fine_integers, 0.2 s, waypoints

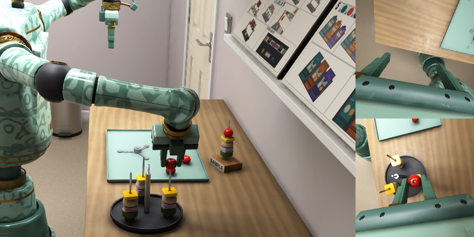R 492 -469 173, 0 46 -89, 100 2 1, 30. L 348 342 302, 0 0 -100, 0 -100 0, 110. Base. Camera 312 -1795 771, 13 93 -34, 99 -12 5
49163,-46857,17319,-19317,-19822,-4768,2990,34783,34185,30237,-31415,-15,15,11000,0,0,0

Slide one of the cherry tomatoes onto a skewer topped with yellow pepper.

49212,-46873,16280,-19318,-19843,-4664,2021,34768,34225,30243,-31416,-16,8,11000,0,3,5
